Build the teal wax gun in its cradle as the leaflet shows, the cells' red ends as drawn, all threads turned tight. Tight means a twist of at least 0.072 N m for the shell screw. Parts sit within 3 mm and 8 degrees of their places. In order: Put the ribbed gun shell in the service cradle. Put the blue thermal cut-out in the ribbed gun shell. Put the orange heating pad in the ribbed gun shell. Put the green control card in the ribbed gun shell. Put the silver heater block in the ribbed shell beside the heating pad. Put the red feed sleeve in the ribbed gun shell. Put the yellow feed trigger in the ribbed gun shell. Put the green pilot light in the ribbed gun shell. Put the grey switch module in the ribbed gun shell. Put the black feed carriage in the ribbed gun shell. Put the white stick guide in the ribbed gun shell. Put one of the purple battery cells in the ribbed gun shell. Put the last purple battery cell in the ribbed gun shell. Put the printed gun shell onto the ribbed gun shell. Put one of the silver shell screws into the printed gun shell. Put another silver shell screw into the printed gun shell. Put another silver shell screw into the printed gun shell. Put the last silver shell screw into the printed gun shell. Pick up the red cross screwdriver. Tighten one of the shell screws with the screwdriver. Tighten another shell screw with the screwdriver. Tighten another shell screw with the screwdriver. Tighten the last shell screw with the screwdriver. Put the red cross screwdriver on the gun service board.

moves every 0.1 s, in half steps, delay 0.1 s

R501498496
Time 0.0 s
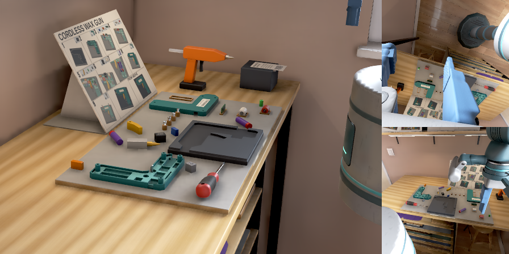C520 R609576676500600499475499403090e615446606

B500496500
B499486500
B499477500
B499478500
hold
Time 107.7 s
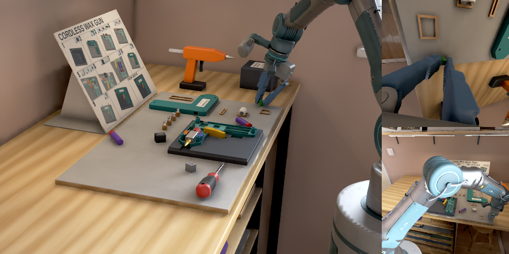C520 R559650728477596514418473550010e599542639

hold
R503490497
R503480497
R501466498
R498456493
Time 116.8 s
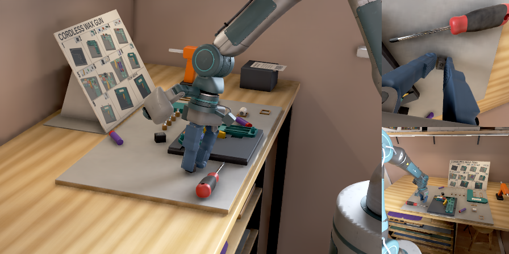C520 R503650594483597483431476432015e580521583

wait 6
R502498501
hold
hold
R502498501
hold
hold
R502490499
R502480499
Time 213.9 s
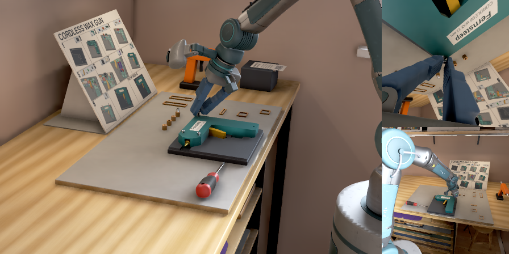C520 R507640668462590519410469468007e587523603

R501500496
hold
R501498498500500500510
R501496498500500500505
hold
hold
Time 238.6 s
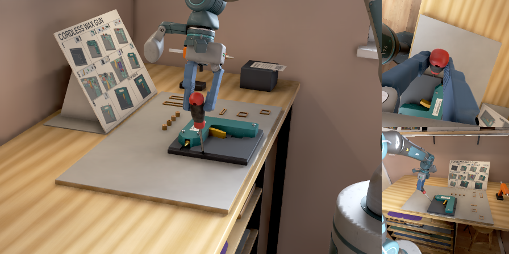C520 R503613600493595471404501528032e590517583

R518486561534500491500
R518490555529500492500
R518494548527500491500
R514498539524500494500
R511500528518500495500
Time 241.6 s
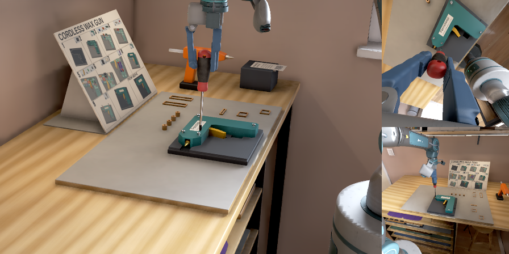C520 R514598629501600499600499509031e595516584

R498500508501456502500
R501500504501476502500
hold
R502496499500498500500
hold
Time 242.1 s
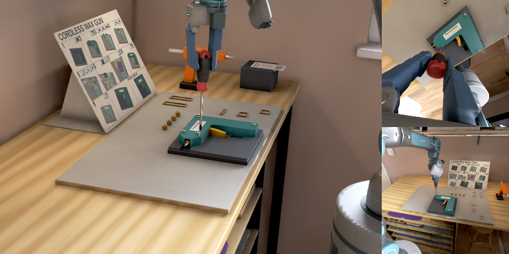C520 R513599631500600500594500535031e594516585

hold
hold
hold
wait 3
R501504496504544501500
R502510494506590500500
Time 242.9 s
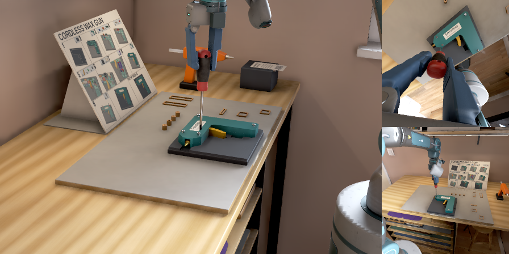C520 R513599631501600500594499534031e594516584

R499512489504616499500
R497508487502616501500
R497506487500616500500
R497504487499610502500
R498502491498572501500
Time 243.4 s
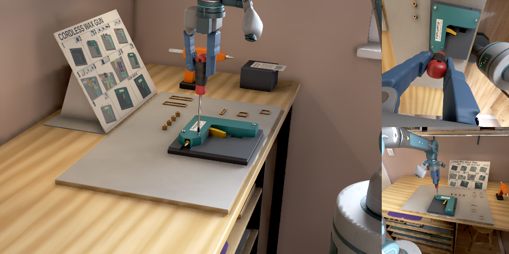C520 R512602628503600502574499433031e593516584

hold
hold
R502502499500500500500
hold
hold
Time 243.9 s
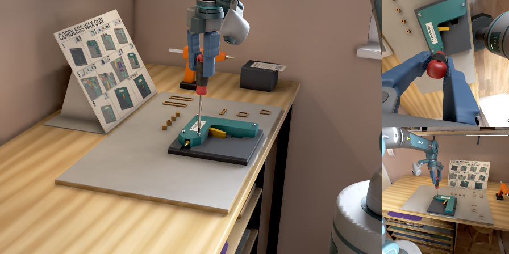C520 R512602628503600501564499423031e593516584

R493502494500544500500
R486504490500588500500
R484504491500612500500
R485504496499614502500
R485502500499614504500
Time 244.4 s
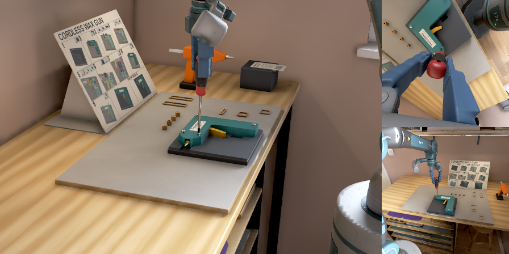C520 R509602627505600500511500401031e589518585

R486502504499614504500
R488502507501616504500
R489502509501616502500
R490502512501614502500
R494502515501614502500
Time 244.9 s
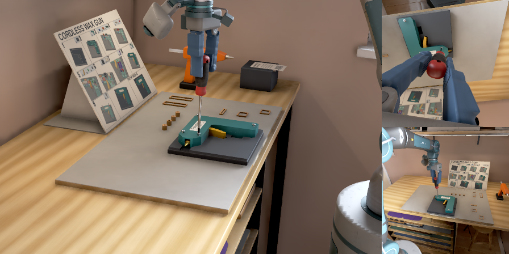C520 R506602628503600496421500439031e587519587

R498502516504614501500
R500502516504616501500
R504502516502616501500
R508502517502616501500
R511502513502614499500
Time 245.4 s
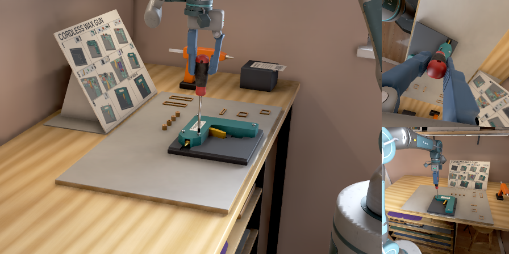C520 R505602632499600496406501534031e588519588

R511502511502614499500
R512502508503614497500
R513502506501608498500
R510502503501570498500
R504502501500528500500
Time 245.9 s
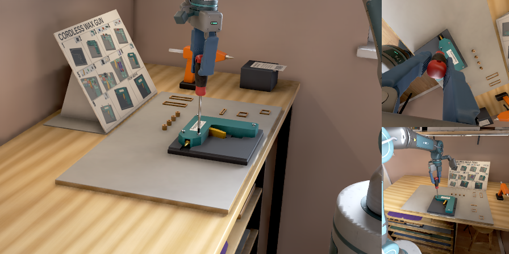C520 R507602634498600499475501597031e590518588

hold
R502502499
hold
R501498498502496501500
R497492497500488500500
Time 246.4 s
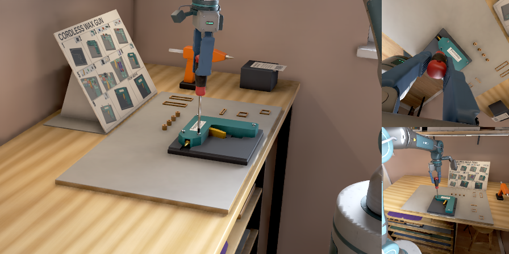C520 R508602634498600499480501598031e590518588

R493490494500460500500
R493494490499418502500
R494498486501390502500
R493498481501380502500
R495496480500378500500
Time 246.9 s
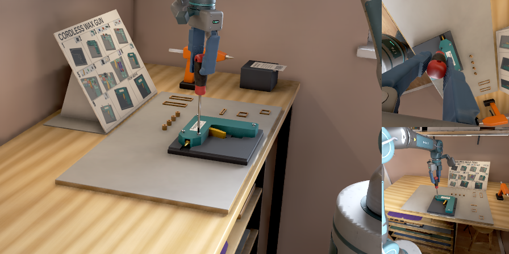C520 R505602632499600498421500561031e588518588

R500498479500378500500
R505498483498378501500
R509498484498378501500
R513496485498376499500
R514498485500376500500
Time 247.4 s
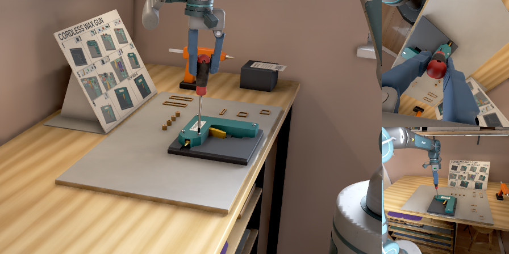C520 R506602628501600497405500469031e588518586

R518498488500376500500
R519498493500378500500
R519496497499378498500
R518496501499376498500
R518498503501376498500
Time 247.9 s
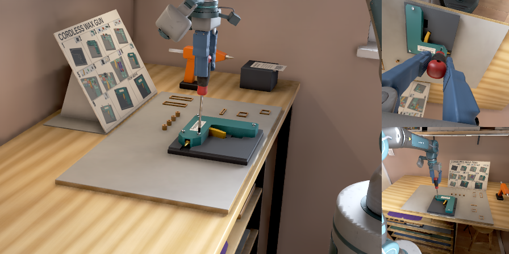C520 R509601627503600499483499401031e591517585

R517498507501376498500
R514498510501378498500
R513498514501378498500
R508498515502376499500
R506498516502376501500
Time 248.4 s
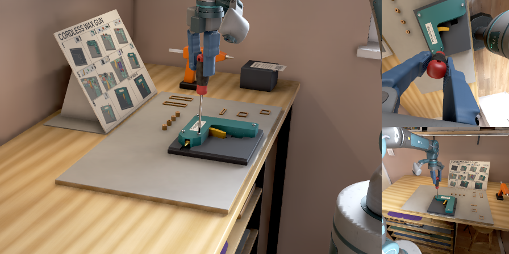C520 R513602629503600501579498439031e593516585

R502498515504376499500
R498498514504376501500
R500500508504402499500
R502504499502450499500
R505504491502512499500
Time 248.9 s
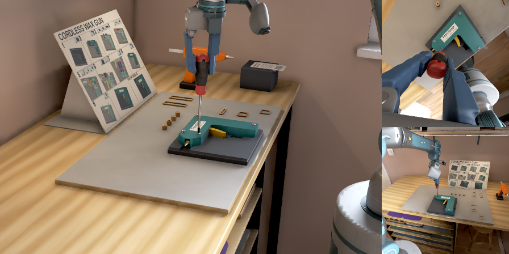C520 R512602632500600503595499532031e594516585

R506504485502572499500
R503502482500610500500
R499502481498626499500
R495502482498628501500
R492502483499628502500
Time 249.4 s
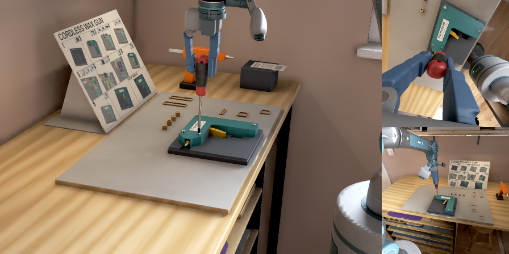C520 R512602629503600503586499449031e593516584

R489502487499626502500
R486502490499626502500
R485502496499628504500
R484502498501628504500
R485502502501628504500
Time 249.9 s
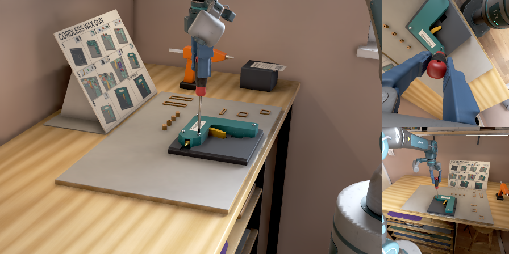C520 R509602627505600500504500400031e589518585

R484502506503628503500
R487502509503628503500
R488502513503626503500
R493502517503626503500
R495502517504628501500
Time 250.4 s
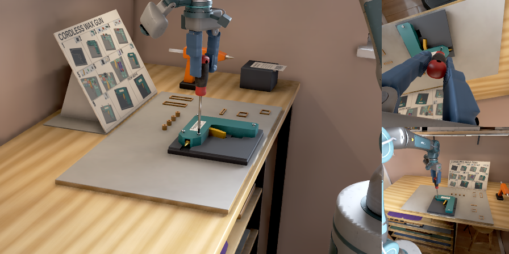C520 R505602628503600496413501451031e587519588

R499502518506628502500
R503502518506628500500
R510502517504628499500
R512502516504628499500
R515502513504626499500
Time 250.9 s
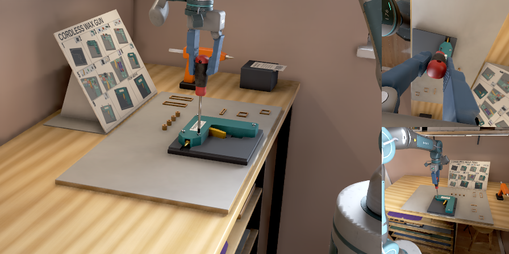C520 R505602633499600497417501556031e588519588

R514502510505626497500
R511502505503602497500
R505502504503554497500
R504502501502516499500
hold
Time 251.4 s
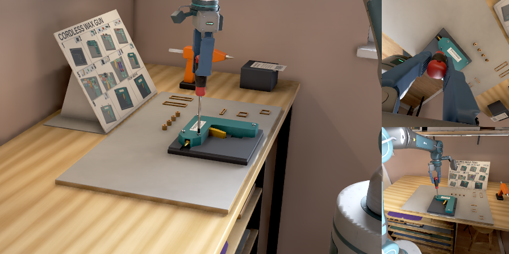C520 R507602634498600500481500598031e589518588

hold
R501496498502494499500
R495490496502480499500
R492492492502440499500
R491496489500402500500
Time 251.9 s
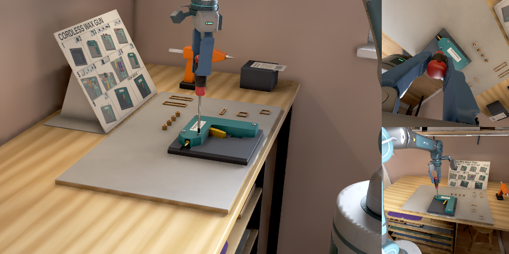C520 R507602634499600500471500596031e589518588

R492500483498382501500
R495498482498378501500
R499496481499376502500
R503496480499376502500
R507496481498376499500
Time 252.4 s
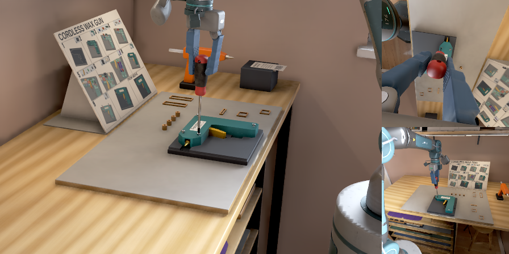C520 R505602630500600498403500523031e588518587

R511498484498376499500
R512498487498376499500
R516498488498378499500
R517496490501378498500
R519498493501376498500
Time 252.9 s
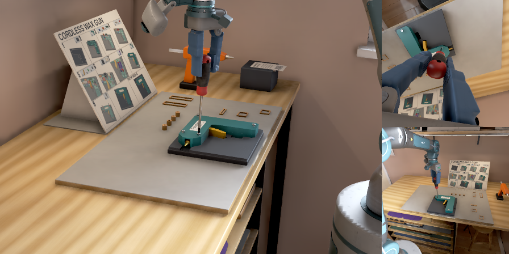C520 R507602627502600498434500425031e590517585

R519498497499376498500
R520498503498376499500
R519498507499378498500
R516498509501378498500
R511498511502376499500
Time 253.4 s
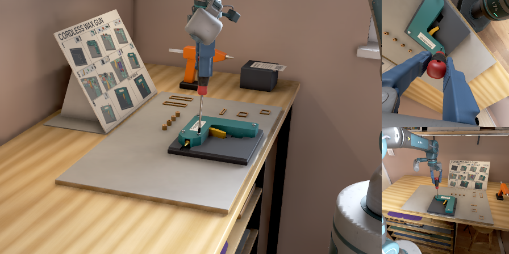C520 R511602628503600500536499407031e592516584

R511498513502376499500
R506496516502376499500
R504496516502376499500
R500498515502376499500
R499502510502386499500
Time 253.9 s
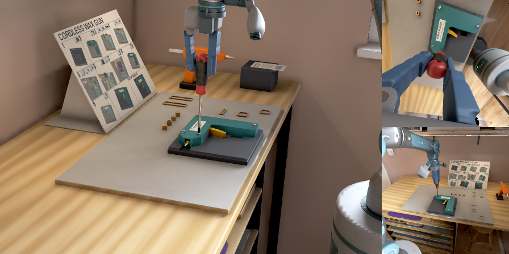C520 R513602631502600502599499489031e593516585

R501504502502426501500
R504504495502478501500
R506502487502544499500
R503502482501594498500
R501502482498620499500
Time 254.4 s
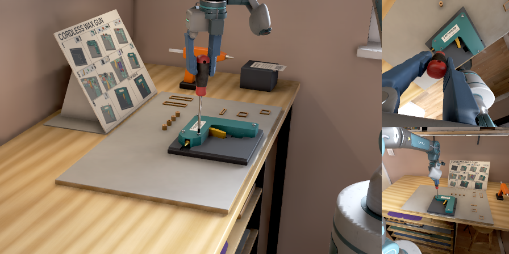C520 R513602631501600504599499512031e594516584

R498502483498626501500
R494502484498628501500
R490502485499628502500
R487502488499628502500
R486502492499626502500
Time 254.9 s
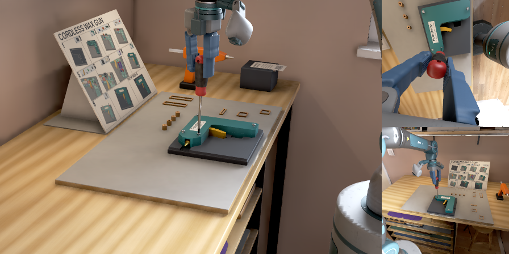C520 R511602627504600502556499417031e591517584

R485502496501628504500
R484502498501628502500
R484502504503628503500
R485502508503626503500
R489502511503628503500
